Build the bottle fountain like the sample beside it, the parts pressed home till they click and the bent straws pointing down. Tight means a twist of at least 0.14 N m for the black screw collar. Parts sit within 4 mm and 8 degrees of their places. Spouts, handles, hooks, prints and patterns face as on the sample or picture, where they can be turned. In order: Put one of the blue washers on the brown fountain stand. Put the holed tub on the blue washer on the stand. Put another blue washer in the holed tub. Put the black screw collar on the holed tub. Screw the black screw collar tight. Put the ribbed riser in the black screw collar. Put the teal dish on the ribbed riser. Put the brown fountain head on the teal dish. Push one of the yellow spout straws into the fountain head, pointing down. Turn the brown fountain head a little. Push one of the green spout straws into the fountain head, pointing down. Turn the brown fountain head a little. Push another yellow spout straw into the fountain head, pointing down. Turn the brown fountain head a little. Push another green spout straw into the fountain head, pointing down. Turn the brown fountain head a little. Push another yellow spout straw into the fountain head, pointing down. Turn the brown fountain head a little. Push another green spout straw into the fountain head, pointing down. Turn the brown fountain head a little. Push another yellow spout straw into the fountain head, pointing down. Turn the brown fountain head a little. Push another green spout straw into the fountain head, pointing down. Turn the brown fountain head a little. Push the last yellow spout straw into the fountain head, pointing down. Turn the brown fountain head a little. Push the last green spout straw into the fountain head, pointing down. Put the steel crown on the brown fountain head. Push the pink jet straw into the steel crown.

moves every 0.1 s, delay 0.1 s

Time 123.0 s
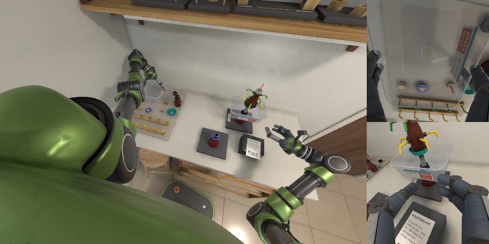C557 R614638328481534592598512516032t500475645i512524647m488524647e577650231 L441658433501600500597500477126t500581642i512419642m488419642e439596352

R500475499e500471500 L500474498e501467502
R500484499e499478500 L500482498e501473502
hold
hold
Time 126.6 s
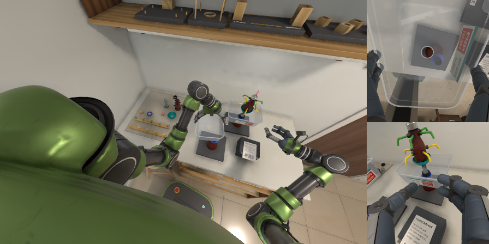C557 R614639328481534592598512516032t500475645i512524647m488524647e576650231 L537644342508600499598492484126t500581642i512419642m488419642e476648295

L522518467503510506500
L515514477502507505500
L507508488501504503500
hold
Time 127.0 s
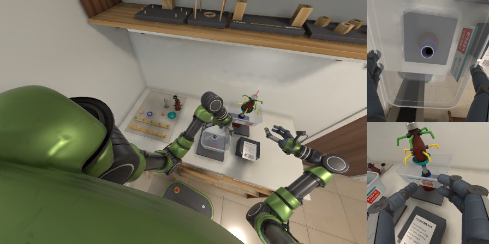C557 R614639328481534592598512516032t500475645i512524647m488524647e576650232 L545650330501600502596499472126t500581642i512419642m488419642e479649289

hold
L499500499
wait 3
L498500501
L498502503500500499500
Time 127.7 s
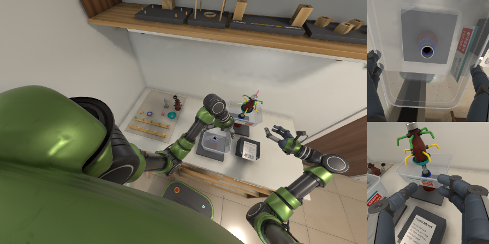C557 R614639328481534592598512516032t500475645i512524647m488524647e576650232 L546651329500600502596501470126t500581642i512419642m488419642e479649289

L498503503
L498503501
L498503500
L499504499
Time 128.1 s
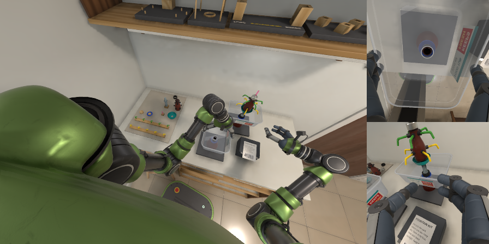C557 R614639328481534592598512516032t500475645i512524647m488524647e576650232 L546652330501600502596500471126t500581642i512419642m488419642e479649289

L499504500
L499504500
hold
L499501499
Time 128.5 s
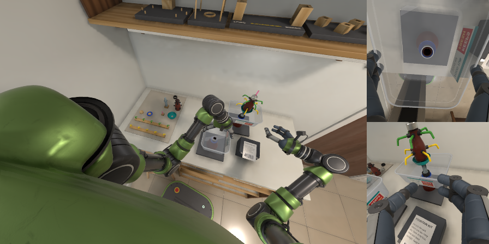C557 R614639328481534592598512516032t500475645i512524647m488524647e576650232 L546653330501600502596500470126t500581642i512419642m488419642e478650288

hold
hold
hold
L499503500
L499507500
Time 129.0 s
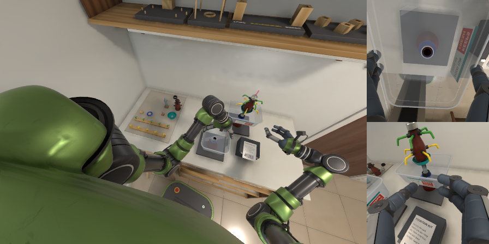C557 R614639328481534592598512516032t500475645i512524647m488524647e576650232 L546654330501600502596500470126t500581642i512419642m488419642e478650288

L499510500
L499510499501500500500
L498507499
L499504499t500494503i500506503m500504502
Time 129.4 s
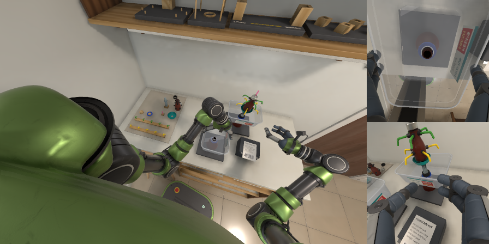C557 R614639328481534592598512516032t500475645i512524647m488524647e576650232 L546657330501600502596500471126t500581642i512419642m488419642e477650287

Lt500498501i500502501m500501501
Lt500501499i500499499m500499499
Lt500502498i500498498m500498498
Lt500503498i500497498m500497498
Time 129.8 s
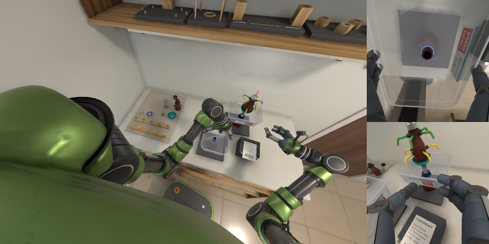C557 R614639328481534592598512516032t500475645i512524647m488524647e576650232 L546657330501600502596500470126t500582641i512418641m488418641e476651286

Lt500504497i500496497m500496497
hold
Lt500504498i500496498m500497498
Lt500504498i500497498m500497498
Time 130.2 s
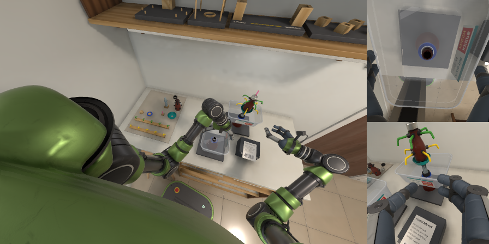C557 R614639328481534592598512516032t500475645i512524647m488524647e576650232 L546657330501600502596500470126t500587637i512414638m488414638e476651286

L499496499i500497498
L499491499t500502499i500498499m500498499
L499483499t500502499m500498499
L499478500
L499478500
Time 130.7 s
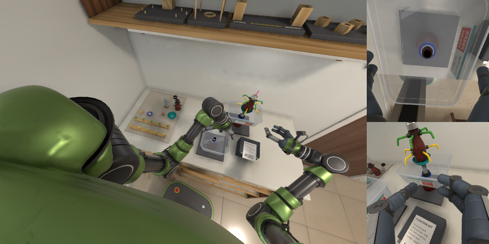C557 R614639328481534592598512516032t500475645i512524647m488524647e576650232 L546655330501600502596500471126t500590636i512410637m488411637e477650287

L499483500
L499489499
hold
hold
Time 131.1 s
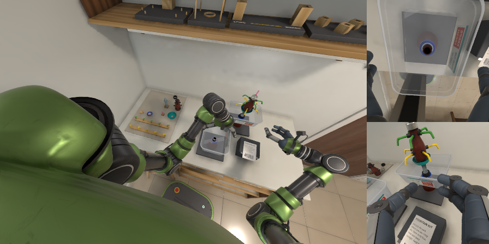C557 R614639328481534592598512516032t500475645i512524647m488524647e576650232 L546649330501600502596500470126t500591636i512410637m488411636e480649289

hold
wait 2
Lt500498502i500502502m500502502
Lt500493505i500507505m500507505
Lt500488508i500512508m500512508
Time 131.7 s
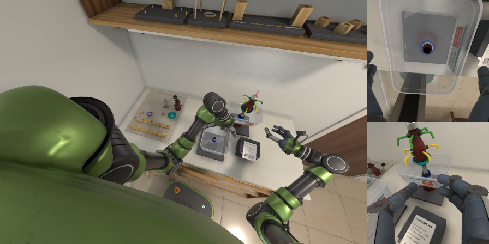C557 R614639328481534592598512516032t500475645i512524647m488524647e576650232 L546649330501600502596500470126t500590636i512411637m488411637e480649290

Lt500487508i500514508m500514508
Lt500490506m500510506
Li500506503
hold
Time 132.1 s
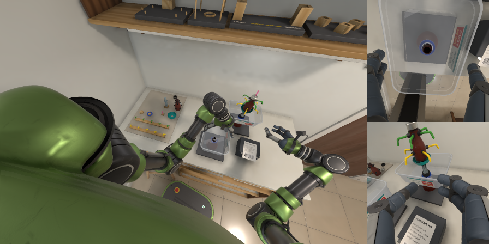C557 R614639328481534592598512516032t500475645i512524647m488524647e576650232 L546649330501600502596500470126t500577645i512424645m488424645e480649290

Lt500499500
L498499500t500496500i500506501m500505501
L493499503500498499500t500488500i500513501m500513501
L487498506500495499500m500512500
L475497513499491498500t500489499i500511499m500510499
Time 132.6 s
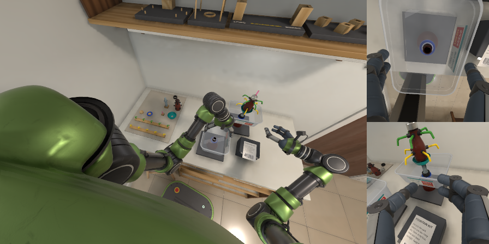C557 R614639328481534592598512516032t500475645i512524647m488524647e576650232 L546649330501600502596500471122t500571646i512432647m488431647e480649290

L463495520499486497500t500490499i500510499m500510499
L451495528500481496500t500489500i500510500m500511500
L443496533500478497500t500488500i500512500m500512500
L439498536500476498500t500488500i500512500m500512500
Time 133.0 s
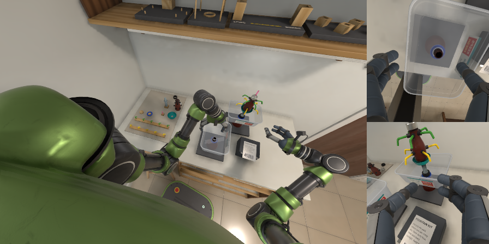C557 R614639328481534592598512516032t500475645i512524647m488524647e576650232 L536648336504600502599497484094t500557645i512445647m488445647e474650289

L438500536500475499500t500488500i500511500m500512500
L437503536500474500500t500488500i500512500m500512500
L437507535500475501500t500498500i500501500m500501500
L437510535500475502500t500494500i500505500m500504500
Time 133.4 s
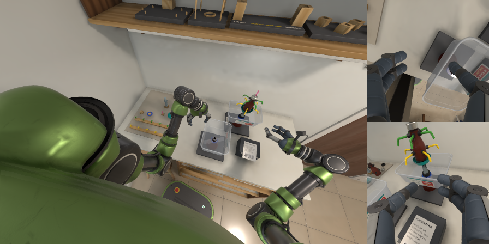C557 R614639328481534592598512516032t500475645i512524647m488524647e576650232 L517648348505600503599494512066t500542646i512459647m488459647e466652289

L437514535499475502500t500495500i500505500m500505500
L438517534498475502500i500504500m500505500
L438519534498475503500i500503500m500503500
L439521534498475503500t500496500i500503500m500502500
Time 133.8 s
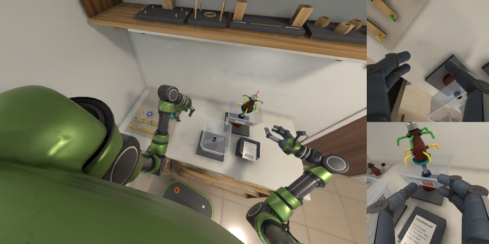C557 R614639328481534592598512516032t500475645i512524647m488524647e576650232 L496652360503600502592496539056t500537646i512464647m488464647e461652288

L440522534498476503500t500499500i500501500
L440523534498476503500t500501500i500501500
L440524533499476502500
L440524533499476502500t500501500
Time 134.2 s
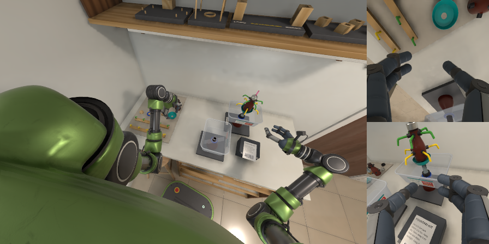C557 R614639328481534592598512516032t500475645i512524647m488524647e576650232 L477659371501600499578500563052t500535646i512465647m488465647e457652289

L440524533500477502500
L440524534501477502500
L440524534501477501500
L441526533502476501500
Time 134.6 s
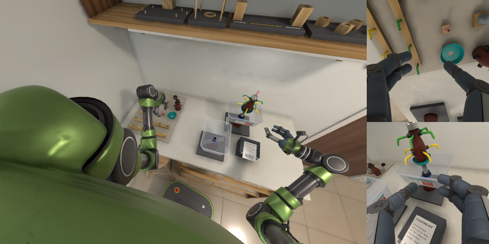C557 R614639328481534592598512516032t500475645i512524647m488524647e576650231 L458667382499600498559502581053t500536646i512465647m488465647e453651293

L443528530502476501500
L449530527502477501500
L456530522502479500500
L468526516501484500500
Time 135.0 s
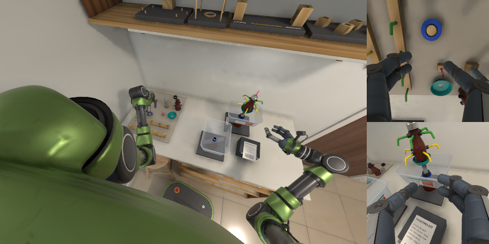C557 R614639328481534592598512516032t500475645i512524647m488524647e576650231 L439676392499600499535501594053t500536646i512465647m488465647e449650297

L479519510501488500500
L490511505
hold
hold
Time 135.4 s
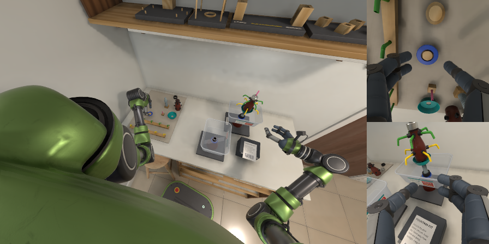C557 R614639328481534592598512516032t500475645i512524647m488524647e576650231 L430683396500600499520500598053t500536646i512465647m488465647e447649298

hold
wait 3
L501499500
hold
hold
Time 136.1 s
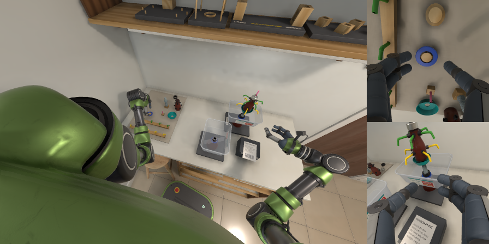C557 R614639328481534592598512516032t500475645i512524647m488524647e576650231 L430684397500600500519500598053t500536646i512465647m488465647e447649298

hold
L501503499
L501508499
L501515498
L501520498500500499500
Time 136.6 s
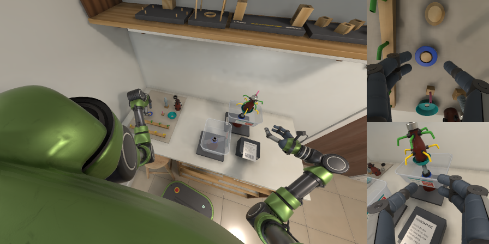C557 R614639328481534592598512516032t500475645i512524647m488524647e576650231 L431685397500600500519500598053t500536646i512465647m488465647e447649298

L501518498
L500514499
hold
hold
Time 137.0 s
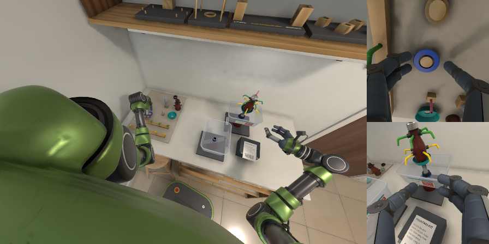C557 R614639328481534592598512516032t500475645i512524647m488524647e576650231 L431690397501600500519500598053t500536646i512465647m488465647e447650297

hold
Lt500496500i500504500m500504500
Lt500495500i500505500m500505500
Lt500495500i500505500m500505500
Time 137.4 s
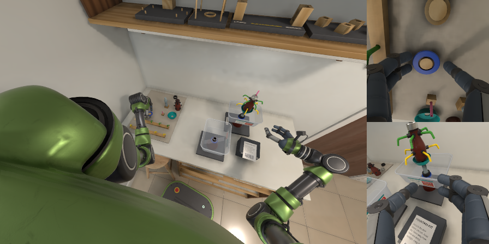C557 R614639328481534592598512516032t500475645i512524647m488524647e576650231 L431691397501600500519500598050t500534646i512467647m488467647e447650297

Lt500495500i500506500m500505500
Lt500495500i500506500m500505500
Lt500495500i500506500m500505500
Lt500499500i500501500m500501500
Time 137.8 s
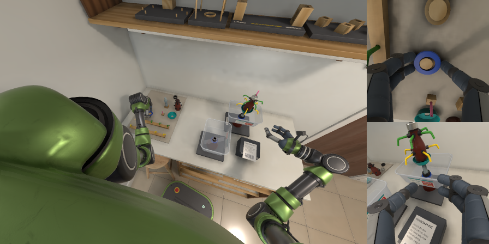C557 R614639328481534592598512516032t500475645i512524647m488524647e576650231 L431691397501600500519500598040t500529646i512472647m488472647e447650297

Lt500494499i500504499m500504499
Lt500490497i500508498m500507498
Lt500487496i500510497m500509497
hold
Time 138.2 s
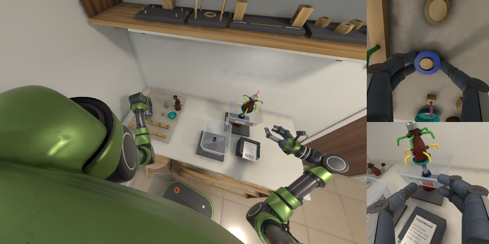C557 R614639328481534592598512516032t500475645i512524647m488524647e576650231 L431691397501600500519500598038t500528646i512473647m488473647e447650297

Lt500488497i500511497m500510498
hold
hold
L500496499
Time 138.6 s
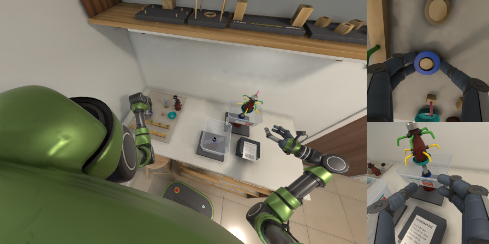C557 R614639328481534592598512516032t500475645i512524647m488524647e576650231 L431691397501600500519500598037t500527645i512473647m488473647e447650297

L501492499
L505483497500502501500
L510475495500505501500
L521467489500511501500
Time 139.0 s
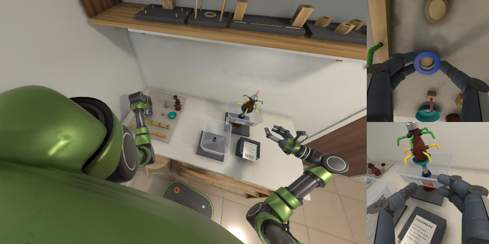C557 R614639328481534592598512516032t500475645i512524647m488524647e576650231 L432688396500600500520500598037t500527645i512473647m488473647e447650297

L532462484499516501500
L544463477499521501500
L552466473498523501500
L558471470498525501500
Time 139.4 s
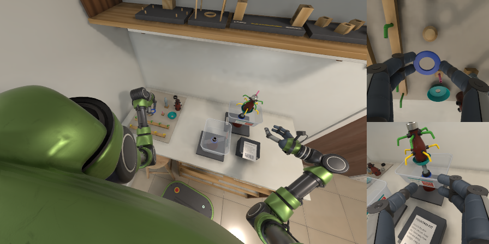C557 R614639328481534592598512516032t500475645i512524647m488524647e576650231 L442677391499600499537501593037t500527645i512473647m488473647e449650296

L560474469498525500500
L562476468498525499500
L562477467498525499500
L562477467499525499500
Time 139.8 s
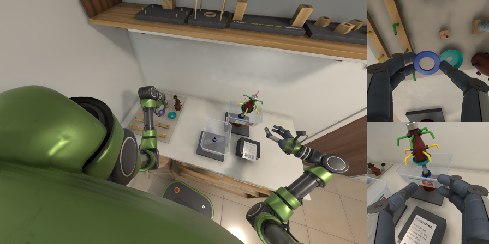C557 R614639328481534592598512516032t500475645i512524647m488524647e576650231 L462669382497600498561503579037t500527645i512473647m488473647e453652292

L562477467499524499500
L562477468499524498500
L562476468500524498500
L562475468501524498500
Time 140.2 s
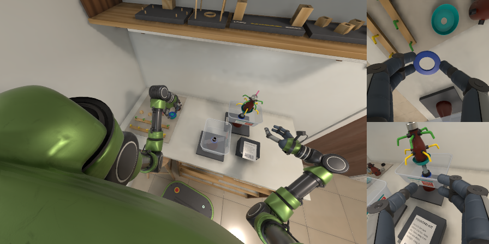C557 R614639328481534592598512516032t500475645i512524647m488524647e576650232 L482661371498600498580503559037t500527645i512473647m488473647e458652290

L561475468501524498500
L561476467501524498500
L561476467501524498500
L561477466502524498500
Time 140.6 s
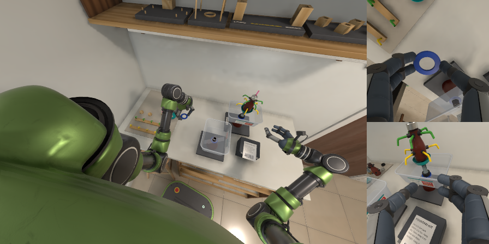C557 R614639328481534592598512516032t500475645i512524647m488524647e576650232 L502653361499600501593501536037t500527645i512473647m488473647e463652291

L560479465502523498500
L560482463502524498500
L560486461501524499500
L559494460501526500500
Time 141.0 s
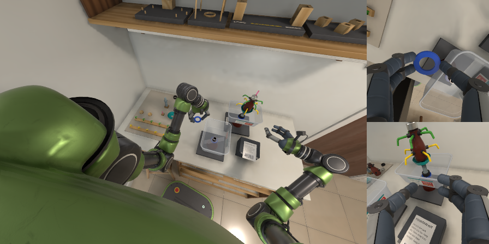C557 R614639328481534592598512516032t500475645i512524647m488524647e576650232 L522647350500600503600499509037t500527645i512473647m488473647e470650293

L556503460500527500500
L550518461500529501500
L542530464499529501500
L530540470499527501500
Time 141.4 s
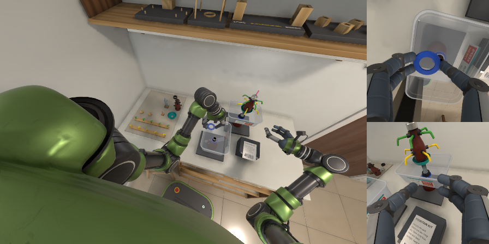C557 R614639328481534592598512516032t500475645i512524647m488524647e576650232 L540649338500600504598501479037t500527645i512473647m488473647e477649292

L519543477499524500500
L509538485499518500500
L503528491499512499500
L500516495
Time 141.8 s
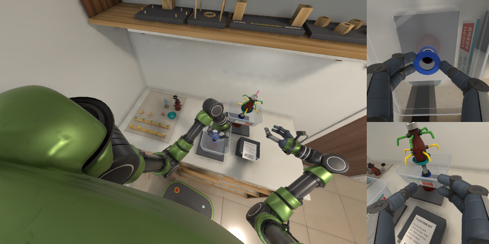C557 R614639328481534592598512516032t500475645i512524647m488524647e576650232 L546662330500600503589502455037t500527645i512473647m488473647e477650287

hold
hold
L499500500
hold
hold
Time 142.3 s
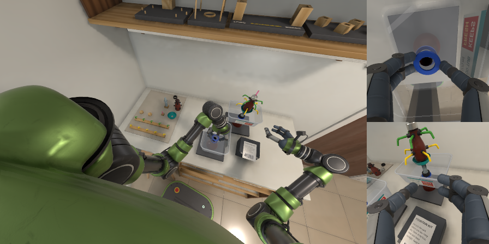C557 R614639328481534592598512516032t500475645i512524647m488524647e576650232 L547665330501600502587501452037t500527645i512473647m488473647e475651286

hold
hold
L498499500
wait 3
L498503499500500501500
L497505499500500502500
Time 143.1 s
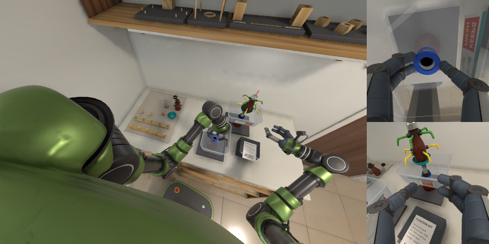C557 R614639328481534592598512516032t500475645i512524647m488524647e576650232 L546665330501600502588501452037t500527645i512473647m488473647e475651286

L498507499
L498506499
L499506499
hold
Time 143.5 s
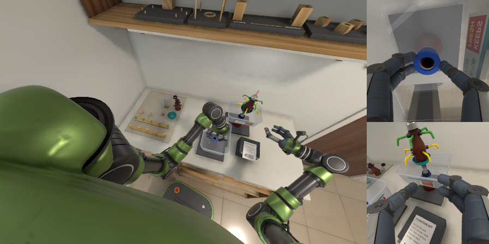C557 R614639328481534592598512516032t500475645i512524647m488524647e576650232 L546667330499600502588502452037t500527645i512473647m488473647e475651285

L499503500
hold
hold
hold
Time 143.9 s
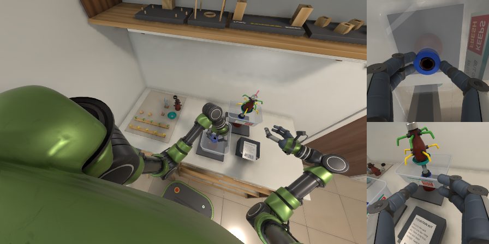C557 R614639328481534592598512516032t500475645i512524647m488524647e576650232 L546668330499600502587502452037t500527645i512473647m488473647e474651285

L499501499
L499502499
L499503499
L499504500
hold
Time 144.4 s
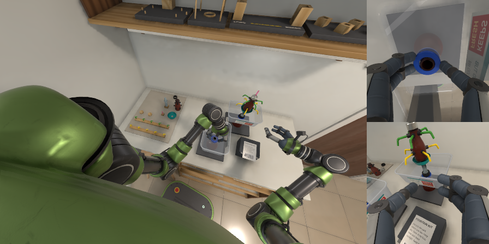C557 R614639328481534592598512516032t500475645i512524647m488524647e576650232 L546669330499600502587502452037t500527645i512473647m488473647e474651285

Lt500491498i500509498m500508498
Lt500497499i500503499m500503499
Lt500501500i500499500m500499500
Lt500502500i500498500m500498500
Lt500503500i500497500m500497500
Lt500504500i500496500m500496500
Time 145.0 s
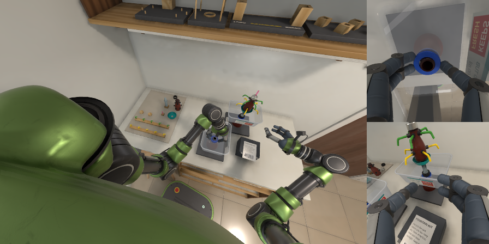C557 R614639328481534592598512516032t500475645i512524647m488524647e576650232 L546669330499600502587502452040t500529645i512471647m488471647e474651285

Lt500504500i500496500m500496500
hold
L499500499t500503500i500499500m500497500
L499497499
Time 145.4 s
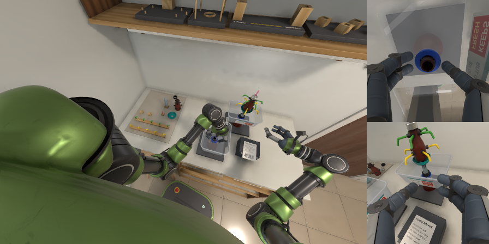C557 R614639328481534592598512516032t500475645i512524647m488524647e576650232 L546669330499600502587502452047t500532645i512468647m488468647e474651285

L499492499
L500482500m500501500
L500472502500498499500t500500501
L499462509500494499500
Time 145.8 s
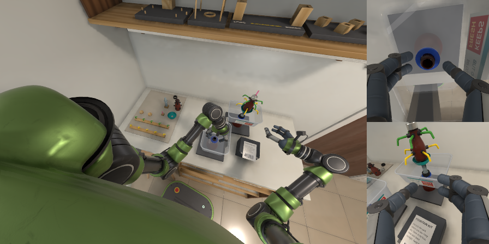C557 R614639328481534592598512516032t500475645i512524647m488524647e576650232 L546666330499600502588502452050t500534645i512468647m488466647e475651285

L498456518500489499500t500497501i500503500m500503500
L495455531500483499500t500497500
L492459543499478499500i500502500
L486468554498474500500
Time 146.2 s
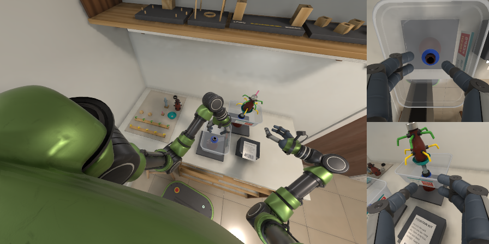C557 R614639328481534592598512516032t500475645i512524647m488524647e576650232 L546653337500600502593501464045t500532646i512470647m488469647e479648291

L480478561497473501500
L475489565497474503500
L472496566497475503500
L470502566497476503500
